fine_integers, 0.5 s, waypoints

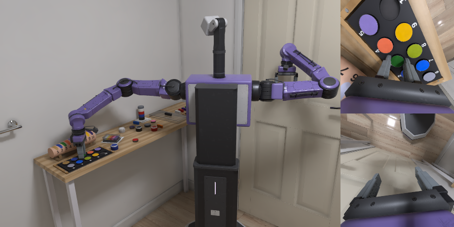R 321 -368 279, 0 0 -100, 0 100 0, 94. L -205 718 23, 0 1 -100, -96 -28 0, 35. Base. Camera -1536 -129 756, 91 23 -33, 23 -97 -5
32138,-36792,27875,2,31410,1,9400,-20487,71848,2333,-25123,18797,92,3513,0,0,0

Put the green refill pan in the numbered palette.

32140,-36794,27871,-3,31408,1,9400,-20503,71860,2253,-25121,18785,99,5007,1,0,3
